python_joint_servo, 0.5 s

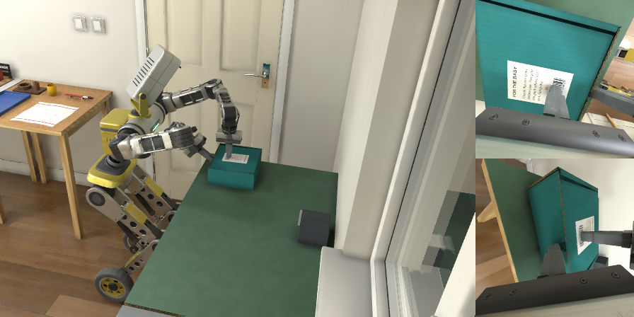R joints 113 12 -104 135 55 -90 30, 371 4 69, 76 11 -64, 64 9 77, 0. L joints 112 13 -99 83 110 -88 -23, 456 11 95, 3 0 -100, -100 1 -3, 0. Torso joints 221. Base. Camera 793 -1731 1124, -14 85 -51, 98 19 5
right.servo_j([1.980, 0.211, -1.812, 2.357, 0.956, -1.568, 0.515])
right.gripper.move(0.000)
left.servo_j([1.956, 0.229, -1.733, 1.446, 1.924, -1.540, -0.395])
left.gripper.move(0.000)
torso.move(0.221)
base.move(0.000, 0.000, 0.000)

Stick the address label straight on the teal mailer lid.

right.servo_j([1.979, 0.211, -1.814, 2.355, 0.952, -1.567, 0.514])
right.gripper.move(0.003)
left.servo_j([1.958, 0.248, -1.727, 1.510, 1.929, -1.534, -0.353])
